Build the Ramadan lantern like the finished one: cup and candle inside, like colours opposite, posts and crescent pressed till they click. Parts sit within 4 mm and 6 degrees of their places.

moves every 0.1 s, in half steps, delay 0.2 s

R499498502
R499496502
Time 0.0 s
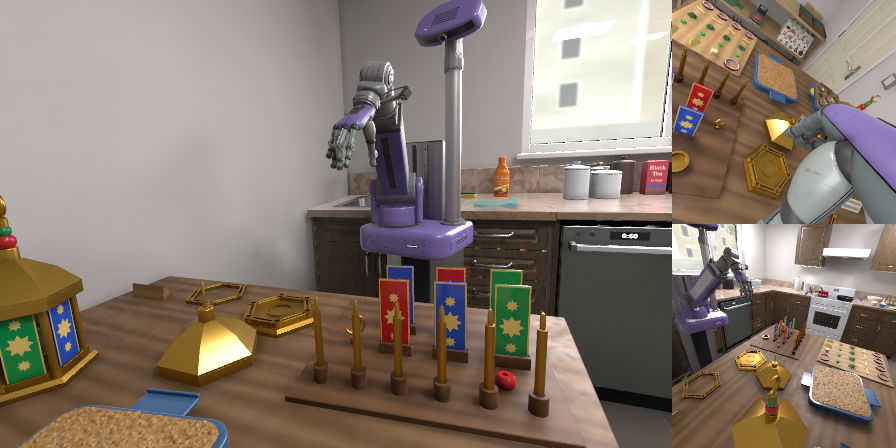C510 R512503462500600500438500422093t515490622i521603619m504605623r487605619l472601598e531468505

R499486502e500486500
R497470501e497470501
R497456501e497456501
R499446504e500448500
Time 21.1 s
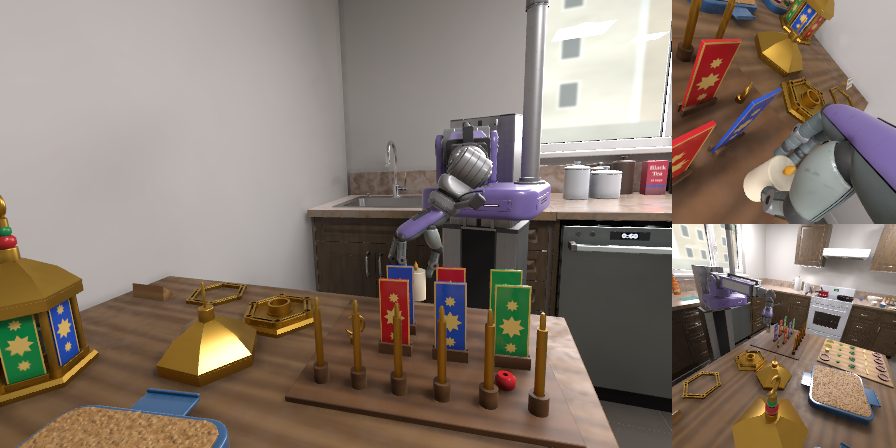C510 R534558431501600500400501500031t516523622i521569623m504570623r488564620l472565608e572506457

R379492532499476502500
R378492529499476502500
R378494525499476502500
R375496520499476502500
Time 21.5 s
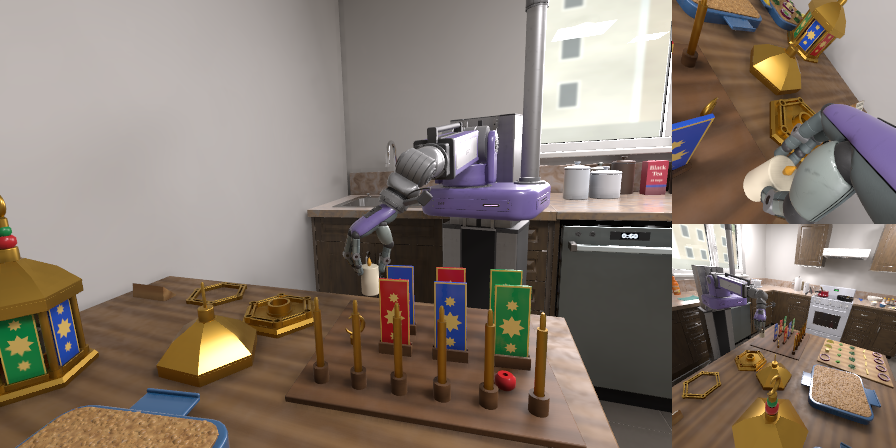C510 R511557438501600501401501483031t516523622i521569623m504570623r488564620l472565608e553504467

R375496515497478501500
R374496511497478501500
R378500508499478502500
R385502506499478502500
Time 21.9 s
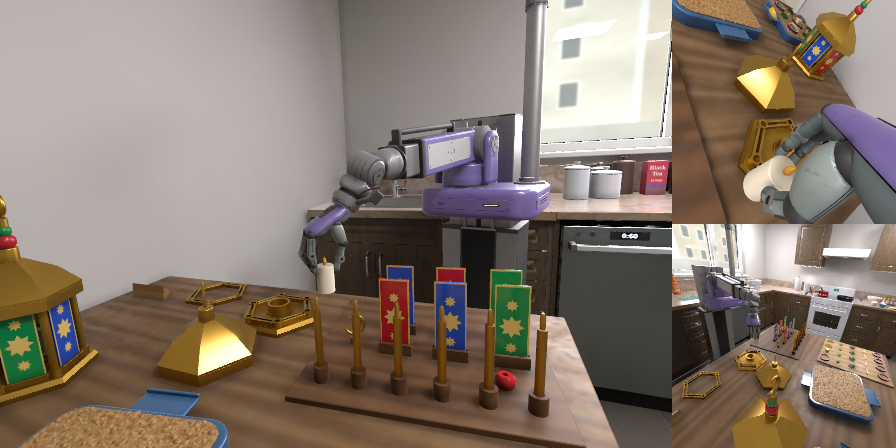C510 R487556441501600500405501468031t516523622i521569623m504570623r488564620l472565608e532504472

R402506504499482502500
R428508505499486502500
R461508502
Rt499510497i499494499
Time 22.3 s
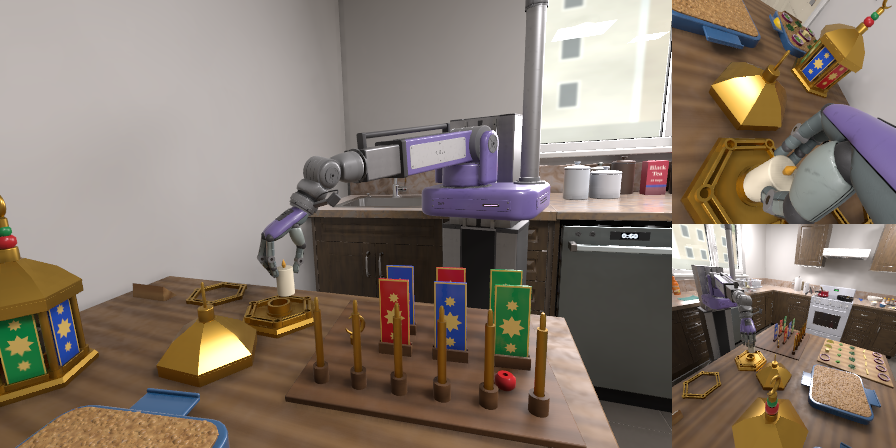C510 R466557442500600500411500455031t516523622i521569623m504570623r488564620l472565608e510505474

hold
hold
hold
hold
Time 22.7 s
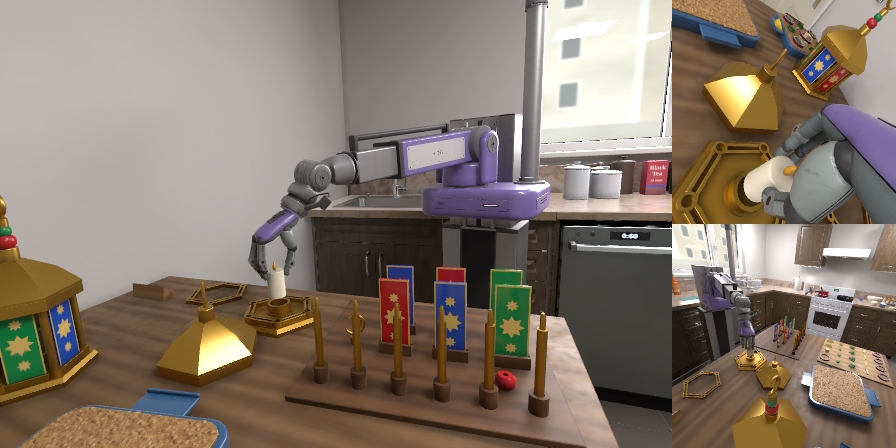C510 R463558443500600500412500453032t514523622i521569623m504570623r488564620l472565608e505506474

R502498501
hold
Rt501511498
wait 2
R500508504
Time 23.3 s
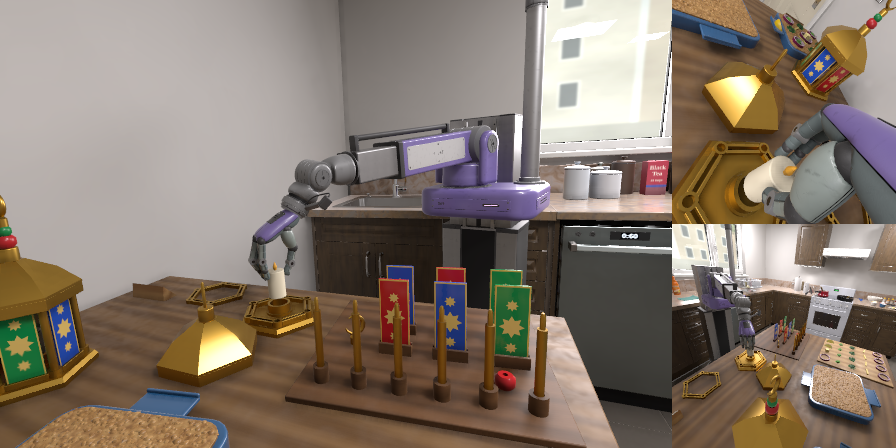C510 R463558442500600500411500453032t514523622i521569623m504570623r488564620l472565608e506506474

R502518505
R502520505
R501516503
R499514502
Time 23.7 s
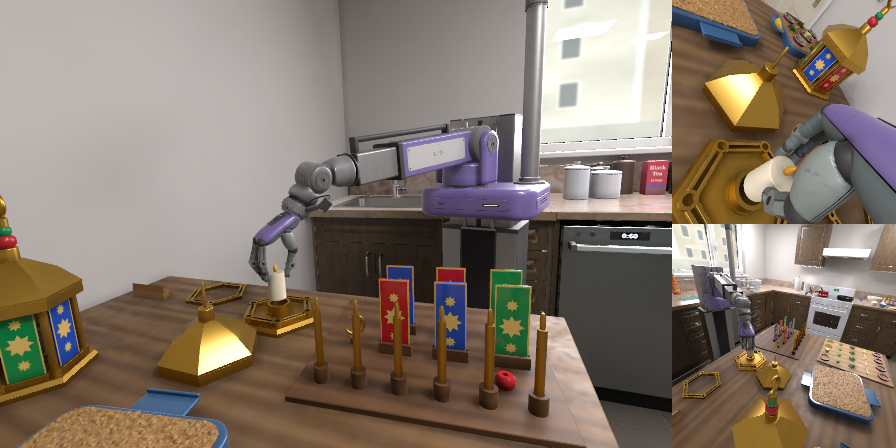C510 R463560443500600500411500453031t515523622i521569623m504570623r488564620l472565608e506507474

R499516502
R501516503
R502516501
R502510501
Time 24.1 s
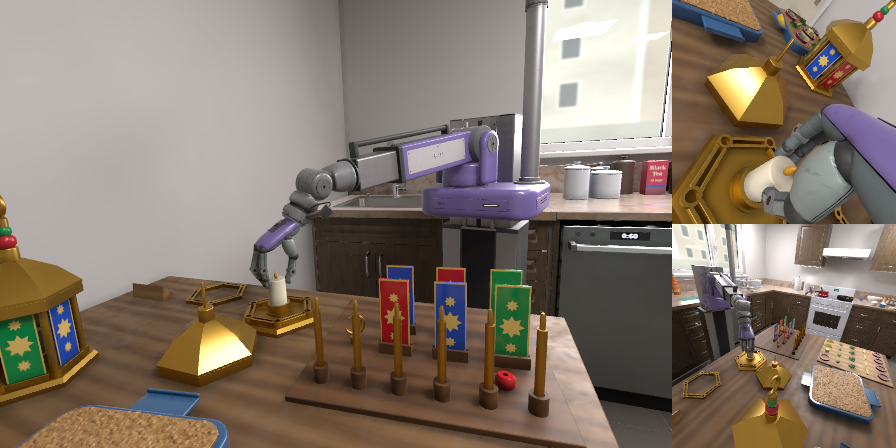C510 R463564443500600500411500453031t515523622i521569623m504570623r488564620l472565608e506510475

hold
hold
hold
Rt501505499i500497500m500497499
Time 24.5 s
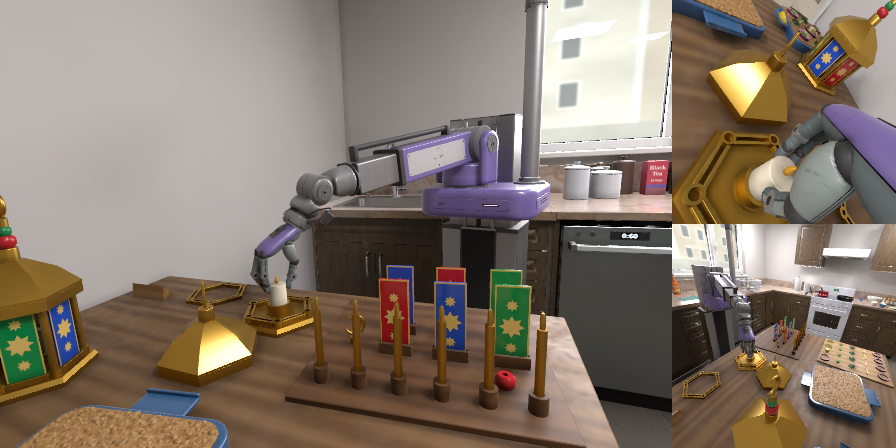C510 R463566443500600500411500453031t515523622i521569623m504570623r488564620l472565608e506512474

Rt500499500i500499500m500499500
Ri500501500m500501500r500501500l500501500
hold
Rt500500499i500502500m500502500r500502500l500502500
Rt500499500r500502500l500502500
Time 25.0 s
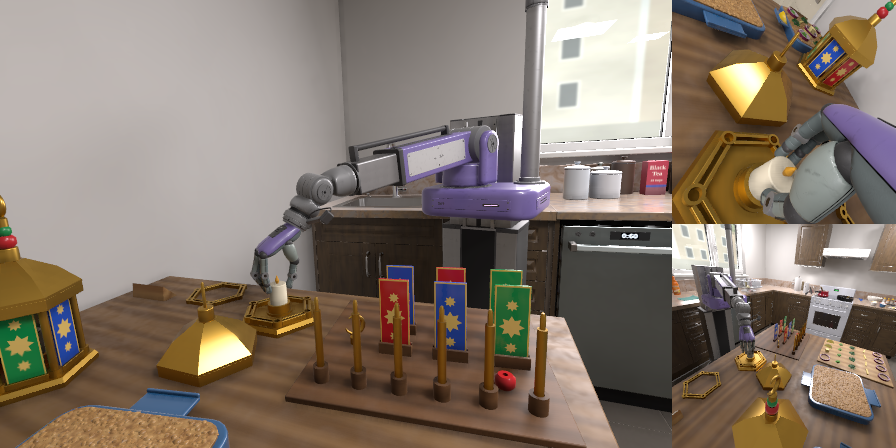C510 R463566443500600500411500453034t515521622i521570623m504571623r488564620l472566608e506512474

Rt500495500i500505500m500505500r500505500l500506500
Rt500495500i500506500m500507500r500510500l501509500
Ri500505500r500512500l501509500
Ri500503500m500502499l500507499
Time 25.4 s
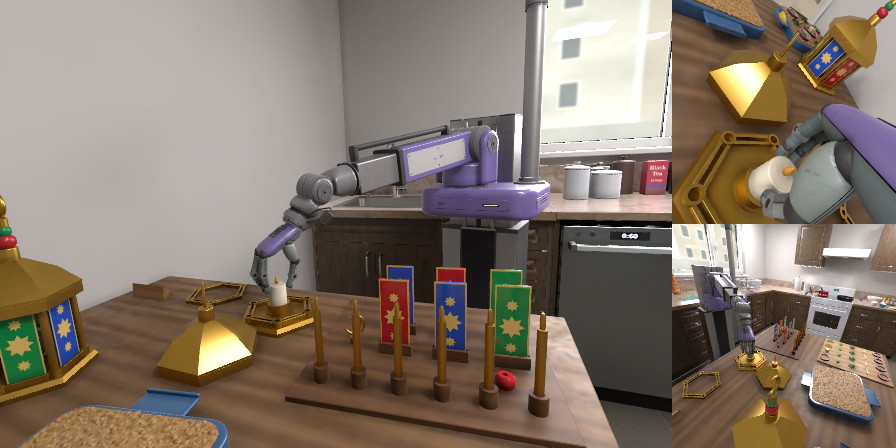C510 R463566443500600500411500453038t515520622i521573623m504574623r488567620l472569608e506512474

Rl499505499
hold
R499486502
R499464502
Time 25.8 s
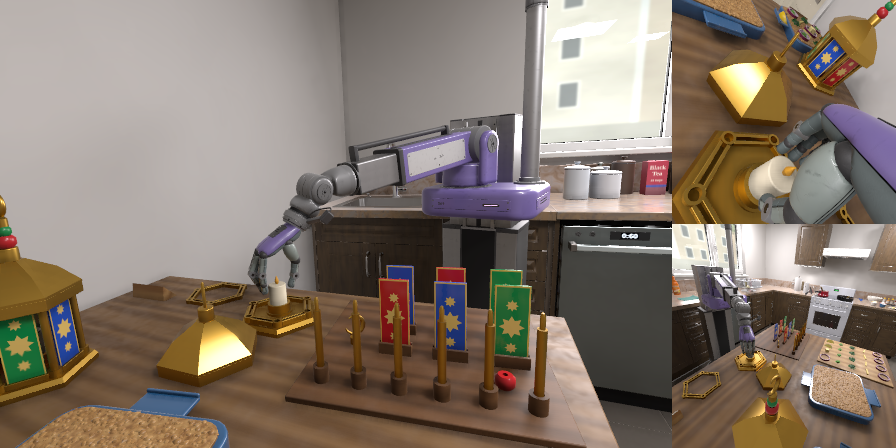C510 R463566443500600500411500453047t515516622i521578623m504579623r488579620l472579607e506512474

R503448497t500504500i500496500m500497500r500496500l500496501
R507444486t500508500i500493500m500494500r500493500l501493501
R519448460t500510500i500490500m500491500r500490500l501490501
R530454430t500510500i500494500m500490500r500494500l500495500
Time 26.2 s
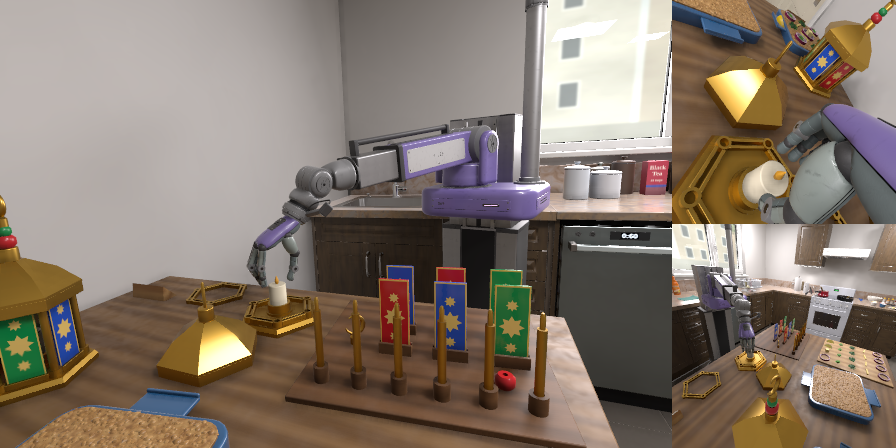C510 R463560443500600500411500454045t515517622i521577623m504578622r488578620l472580607e506508474

R541460406500498500500t500503500i500494500m500496500r500494500l500495500
R544464395t500503500m500496500l500497500
R547466392m501500500
R547470392t501507498i500496499m500498500
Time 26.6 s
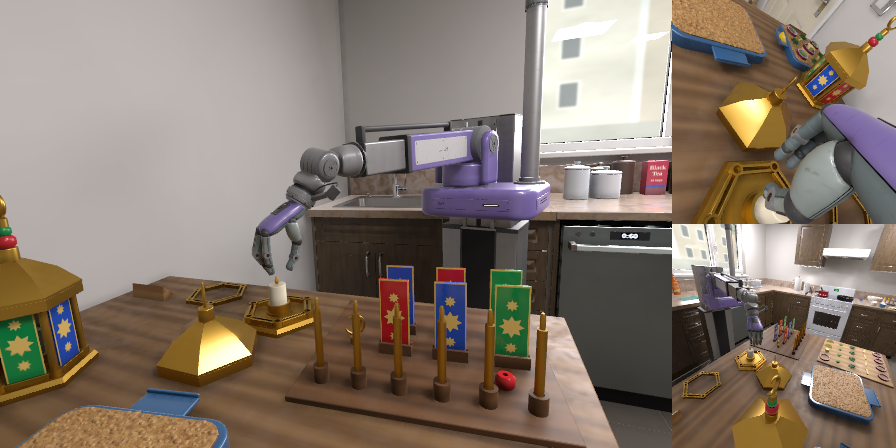C510 R468551431500600500412500453025t515528622i521568623m504567623r488569620l472571608e510500464

R547470390498498499500t500501500i500499500
R547474390t500502500i500499500m500499500
R547476392t500498501i500502500
R547480392
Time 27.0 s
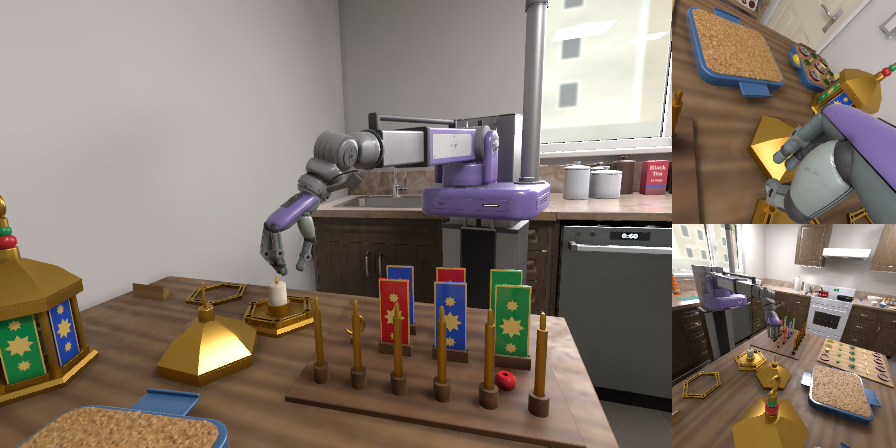C510 R477545409500600500412500453018t515532621i521564623m504566623r488566620l473568608e516495445

R542486405
R532498426
R520502456
R509502482
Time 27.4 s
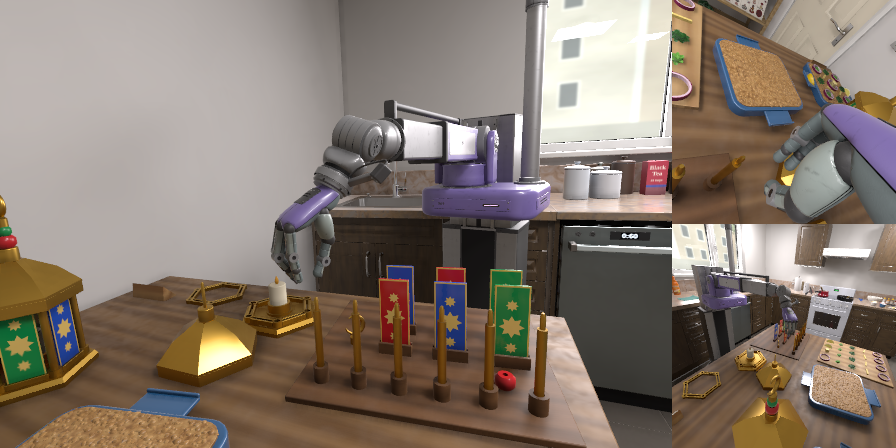C510 R486542387500600500412500452020t515530622i521565623m504566623r488566620l473568608e523492425

hold
R499498504500498500500
hold
hold
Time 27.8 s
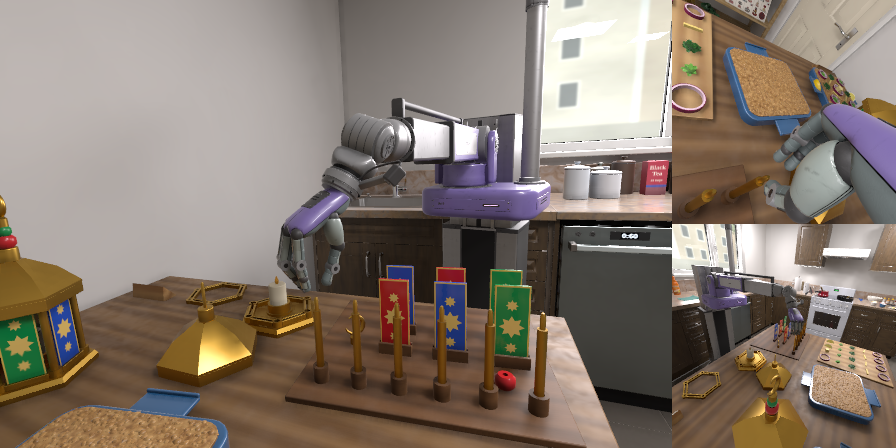C510 R489543381500600500412500452020t515530622i521566623m504566623r488566620l473568608e525493420

hold
hold
hold
R499496504
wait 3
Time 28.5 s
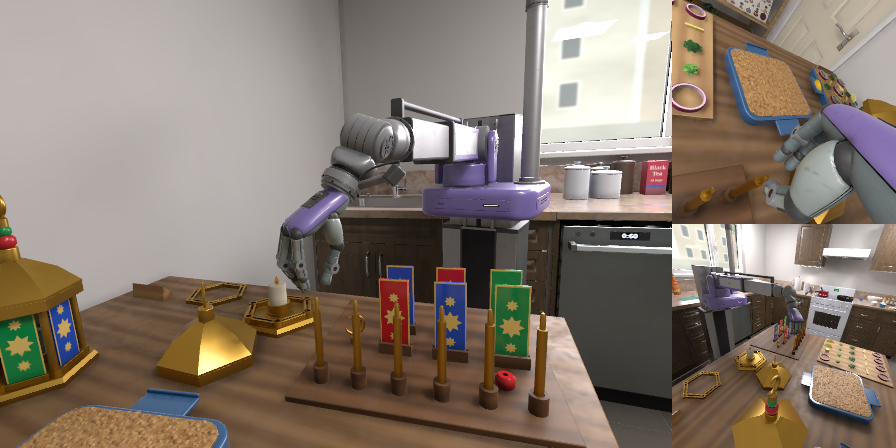C510 R489543381500600500413500452020t515530622i521566623m504566623r488566620l473568608e524493420

R500520504
R500546504
R500568504
R499574504
R499562502
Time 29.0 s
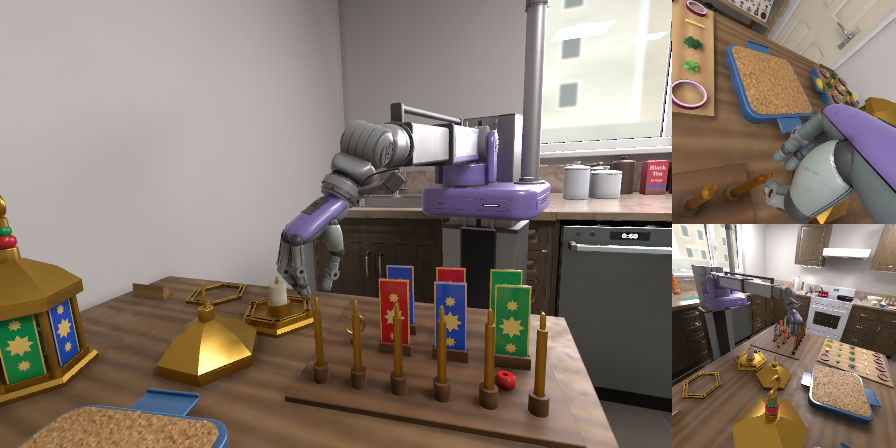C510 R489547382500600500413500451020t515530622i521566623m504566623r488566620l473568608e524496420

R501544503
R501520503
hold
hold
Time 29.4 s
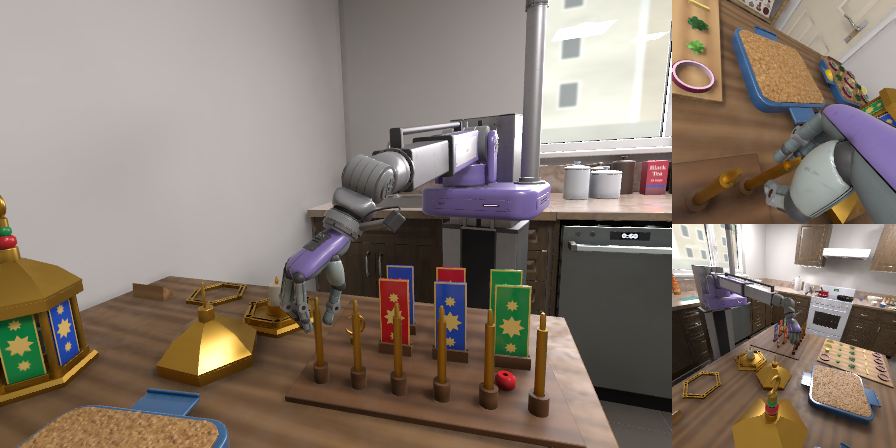C510 R489559382500600500413500451020t515530622i521566623m504566623r488566620l473568608e524507420

Rt500501500m500499500r500498500l500498500
Rt500505500i500497500m500496500r500494500l500495500
hold
Rt500504500i500496500m500496500r500494500l500495500
Rt500504500i500496499m500496500r500494500l500495500
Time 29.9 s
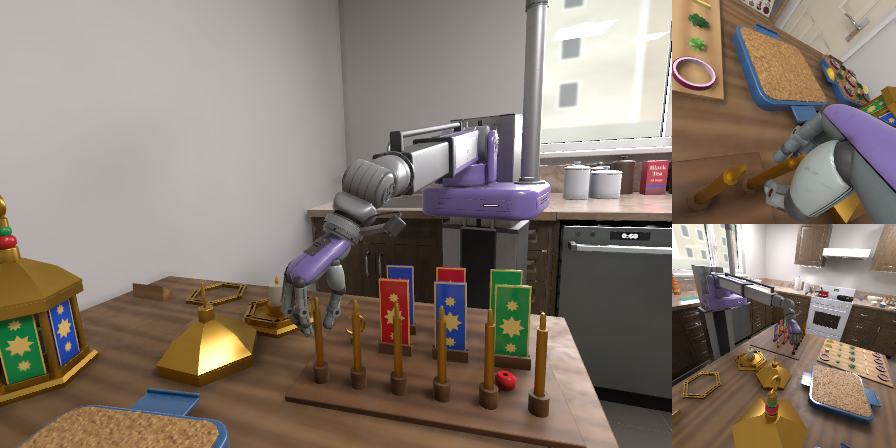C510 R489560382500600500413500452018t515531622i521565623m504564623r488564620l472566608e524508420

Ri500496499m500496500r500494500l500495500
Rt500504500m500496500r500494500l500494499
Rt500499500i500504501m500496500l500494499
Rm500496500r500497500
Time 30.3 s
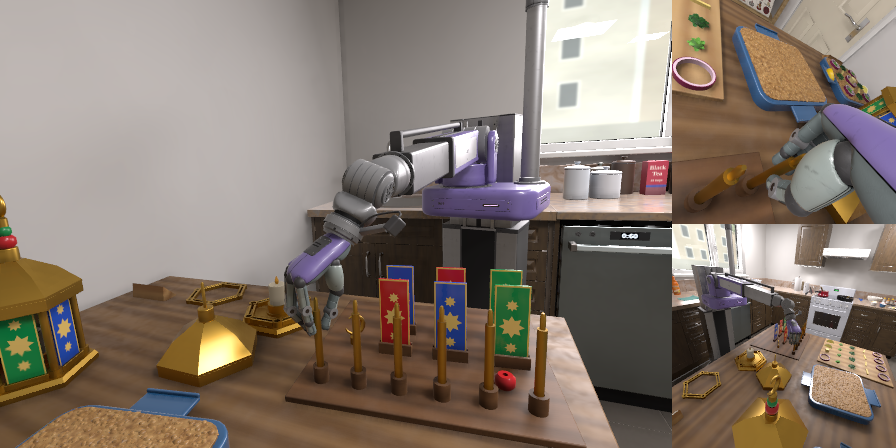C510 R489560382500600500413500452008t515536622i521560622m504559623r488556620l472560608e524508420

Rm500496501l500499500
Rt500502499i500499500m500501500r500502500l500502500
Rt501508498i500496499m500500499
Rt500502500i500498500m500498500r500499500l500499500
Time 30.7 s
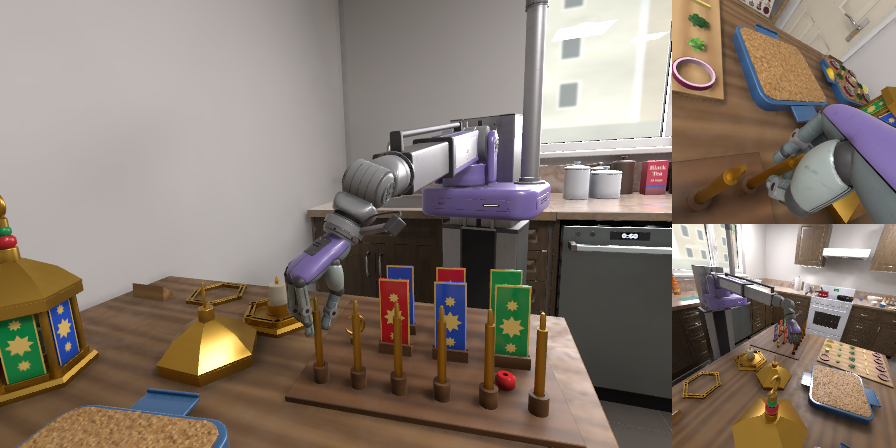C510 R489560382500600500413500452008t515535622i521564623m504554623r488552620l472554607e524508420

Ri500499500r500498500l500500501
Rt500502500i500498500m500500499r500501500
Rt501508497i500496499m500500499
Rt501507497
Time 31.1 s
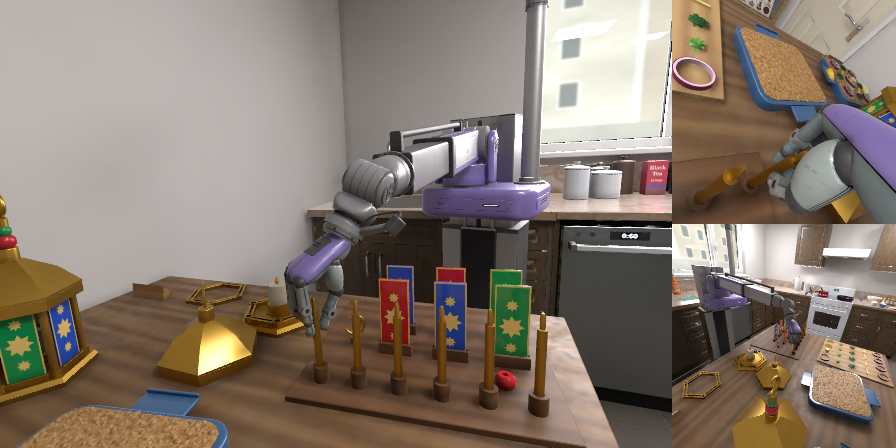C510 R489560382500600500413500452004t515538622i521563623m504553623r488552620l472555607e524508420

Rt501507498i500495499m500499500r500500499
R501496503i499494499r500499500l500499500
R501480503
R500462504i499493498m500498499r500499500l500499500
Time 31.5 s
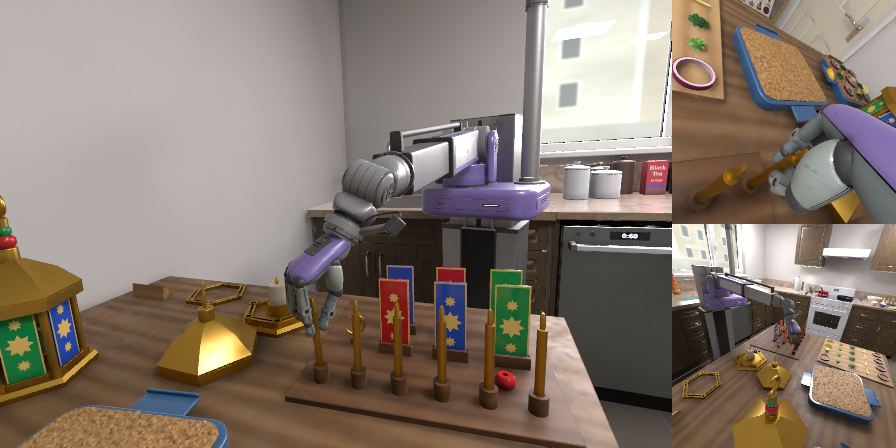C510 R489560382500600500413500452002t515541621i521563623m504553622r488554620l472556607e524508420

R497442507t501508497r500498500l500499500
R493434514
R478430537t501509496i500492498m500499500
R464436563t502510496i500491498
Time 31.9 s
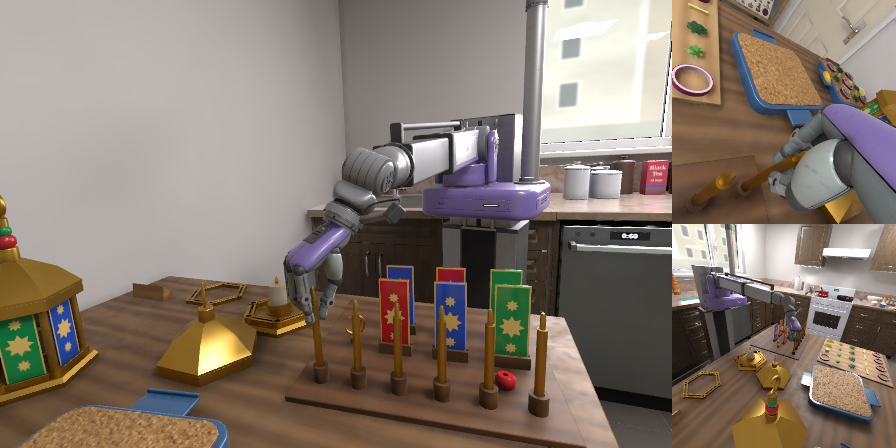C510 R489554382500600500413500452001t515540622i521562623m504551622r488552620l472554607e524503421

R452440584
R449446592500502500500m500499499
R445450597
R444454599
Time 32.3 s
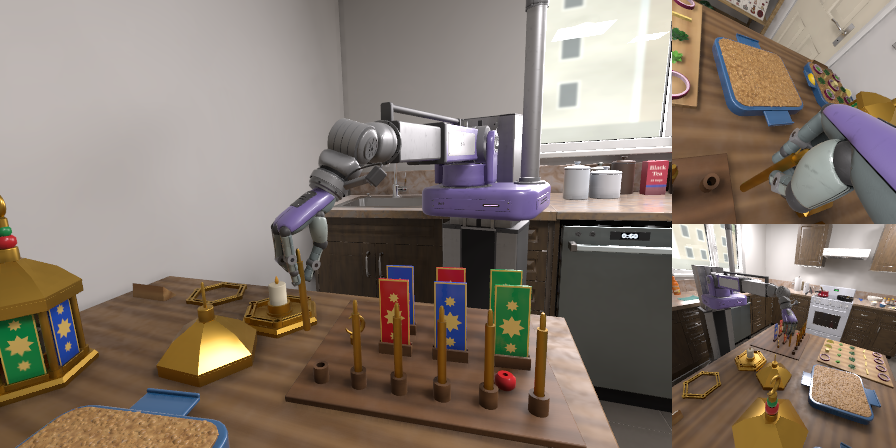C510 R482542392500600500413500451001t515541621i521562623m504551622r488551620l472554607e519492430

R441454600
R441458600
R441458600
R443462601500502500500
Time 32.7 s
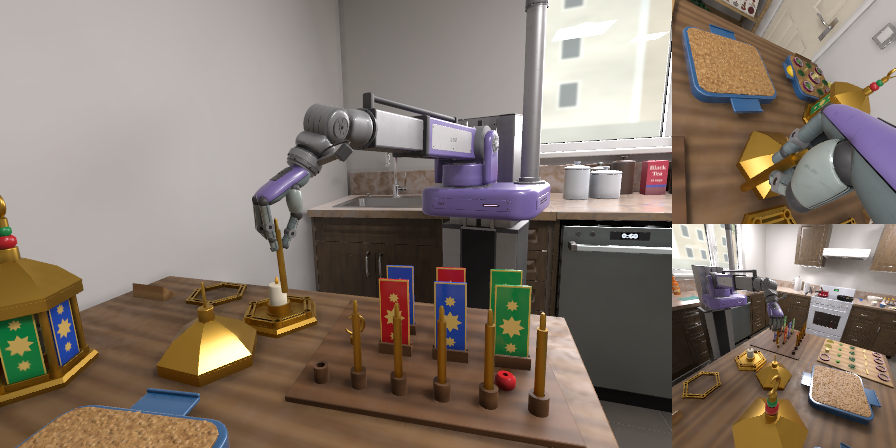C510 R472533411500600500412500452000t515541621i521562623m504551621r488551620l472554607e511485446

R441464602
R441466600
R441470600
R445472595
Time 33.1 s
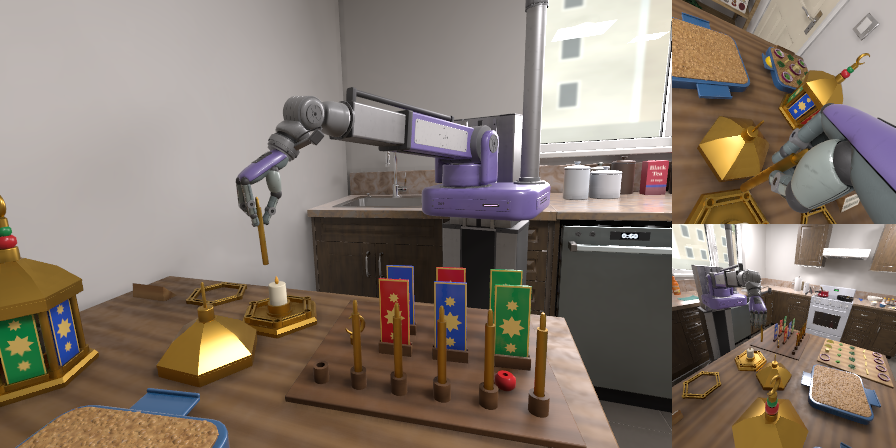C510 R460525430500600500412500453000t515541621i521562623m504551621r488551620l472554607e502478463

R455484579
R468494558
R484500532
hold
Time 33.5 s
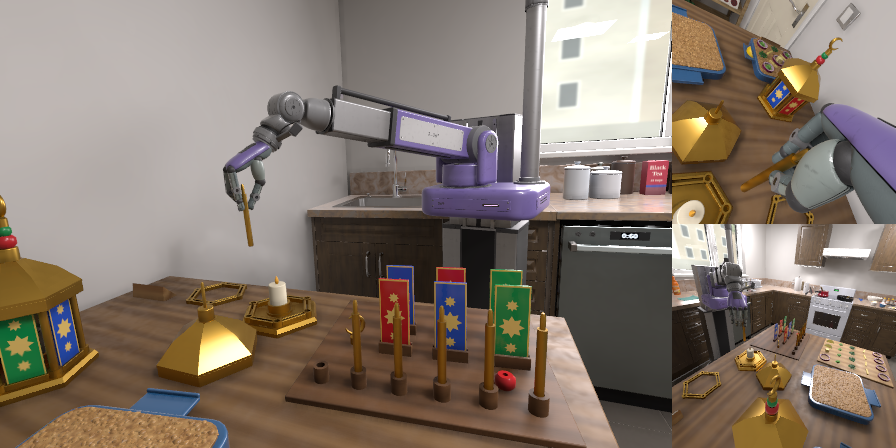C510 R449521448500600500412500453000t515541621i521562623m504551621r488551620l472554607e493474478

hold
hold
hold
hold
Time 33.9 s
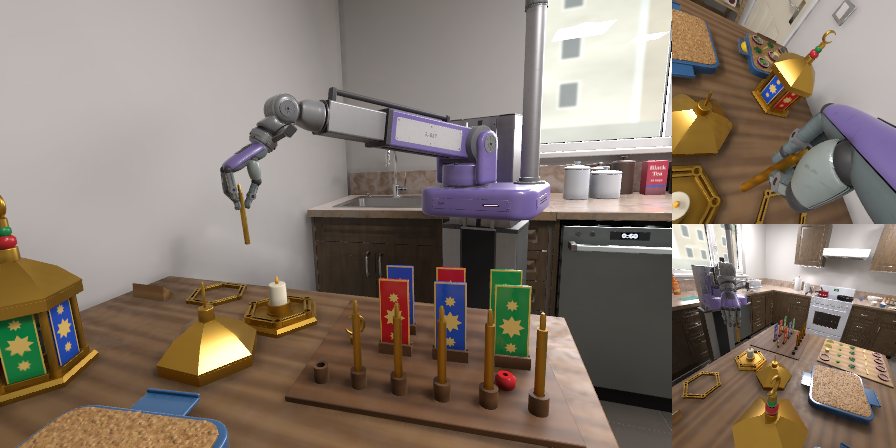C510 R447521452500600500412500453000t515541621i521562623m504551621r488551620l472554607e491475481

R502500501
Ri499490498m500500501
hold
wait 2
R502516501
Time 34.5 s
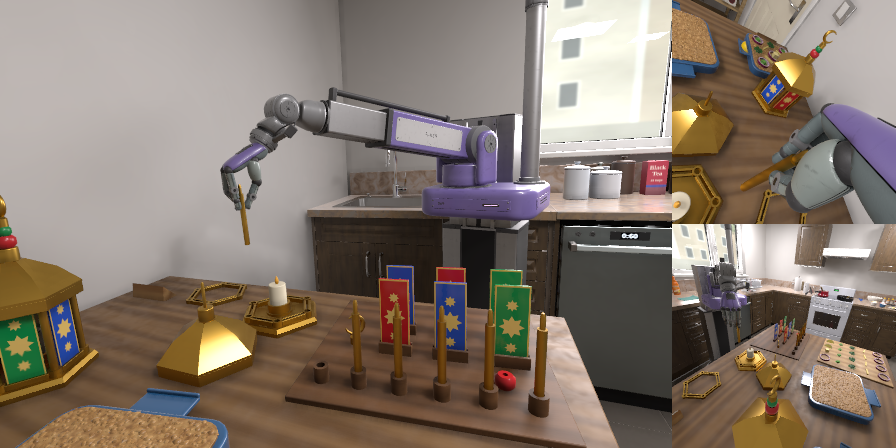C510 R447521452500600500412500453000t515541621i521562623m504551622r488551620l472554607e491475481

R502536501499500502500
R502560501
R504572501499500504500
R504580501
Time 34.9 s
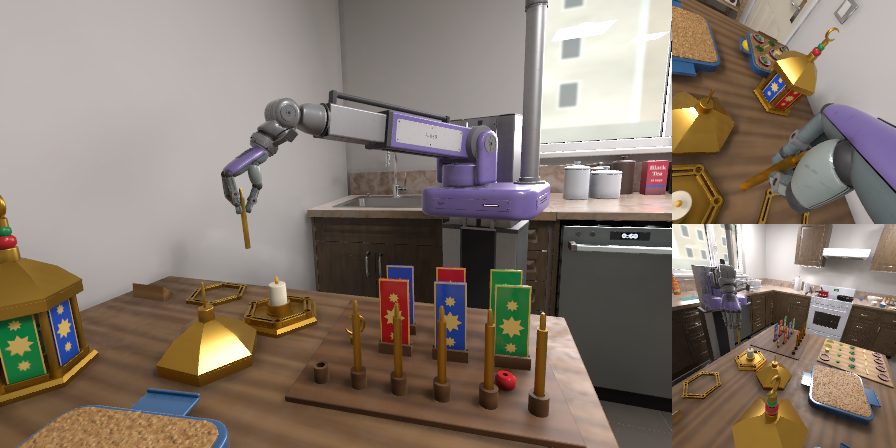C510 R447524452500600500412500453000t515541621i521561623m504551622r488551620l472554607e491478481

R504582501499500504500
R502580501t503510496i499492498
R501576503
R501560503
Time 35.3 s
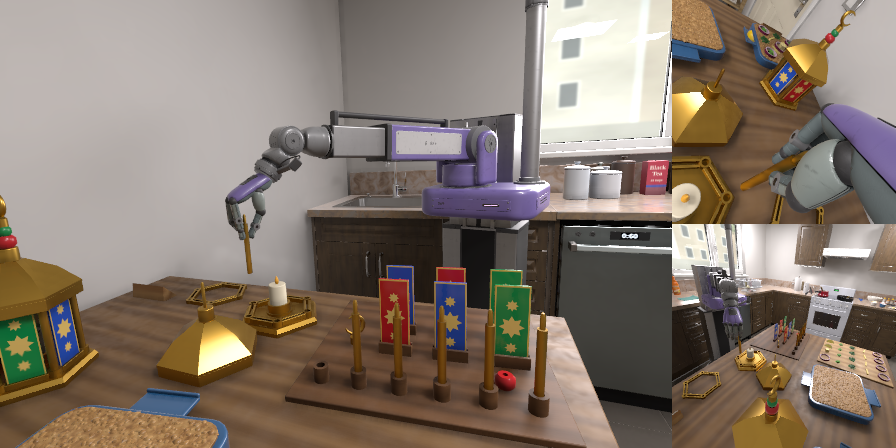C510 R447540451498600499412498453000t515541621i521561623m504551622r488551620l472554607e493491482

R501544503
R502524501
hold
hold
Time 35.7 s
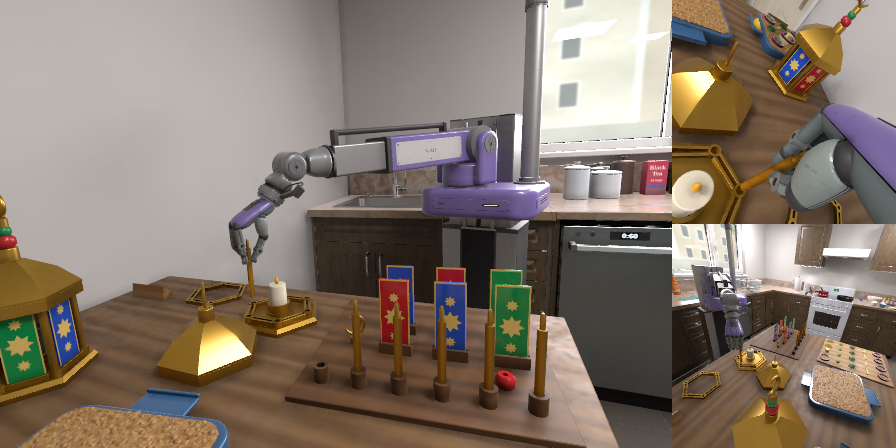C510 R448553452497600499412497453000t515540621i521561623m504551622r488551620l472554607e493502482

hold
R500500504
R500502506
R500506506
R500508504
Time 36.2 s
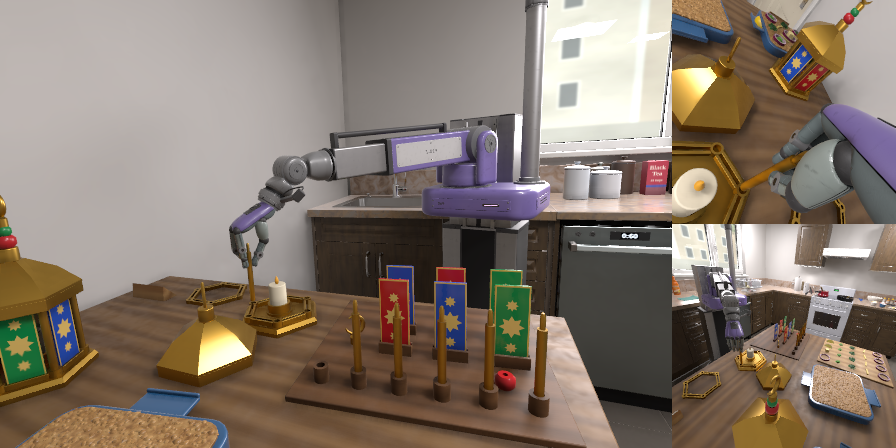C510 R448554451497600499412497453000t515540621i521561623m504551622r488551620l472554607e493503482

R501510503
R502508501
R502504501
hold
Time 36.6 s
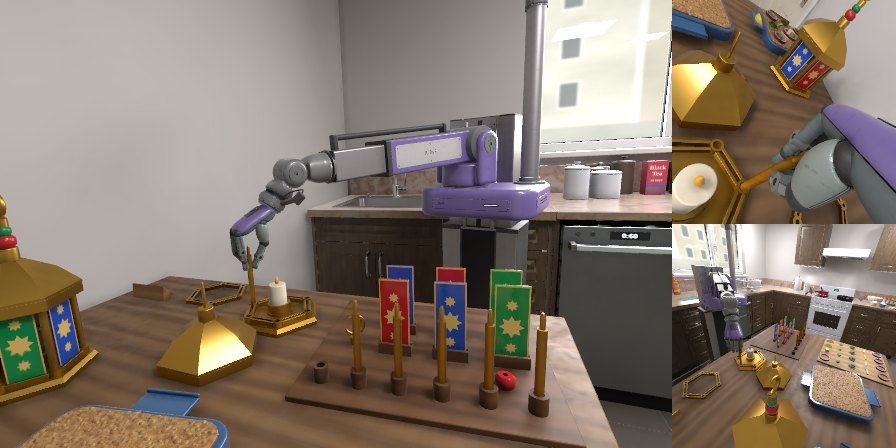C510 R447556452497600499412497453001t515540621i521561623m504551622r488551620l472554607e493505482

hold
R499502502
R499508502t502508497i500494499
Rt501503499i500498500
R502502501t500499500i500501500
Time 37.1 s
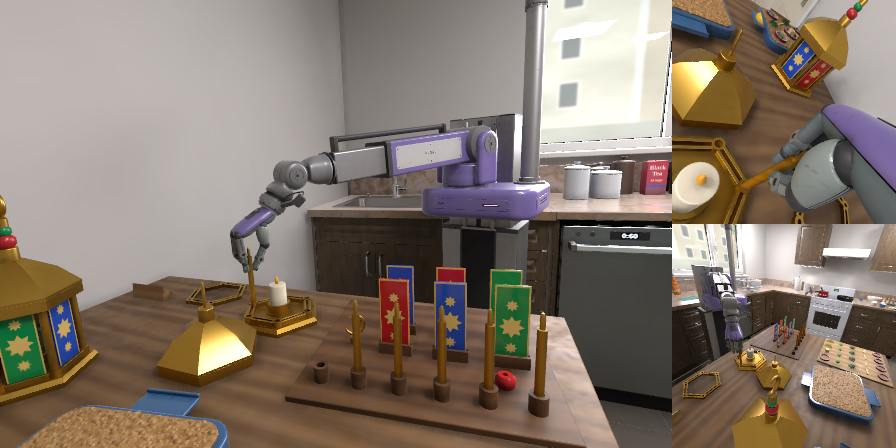C510 R447557452497600499412497453001t515540621i521561623m504551622r488551620l472554607e493506482

Rm500501500r500501500l500501500
Rt500499500i500501500m500502500r500502500l500502500
Rt500499500r500502500
Rt500497500i500503500m500504500r500504500l500504501
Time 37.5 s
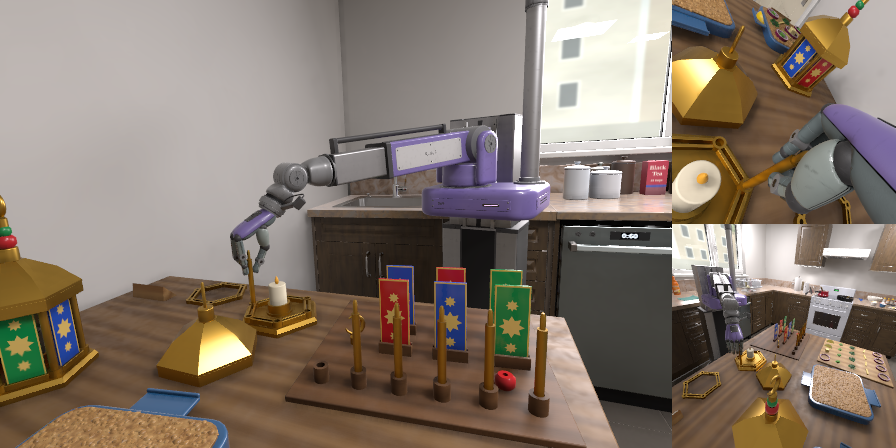C510 R447558452497600499412497453003t515539622i521563623m504551622r488552620l472554607e493507482

Rt500493500i500507500m500510500r500508500l500507501
Rt500492500m500512501r500508500l500509500
Ri500503500r500509500
Ri500499500r500506500l501505500
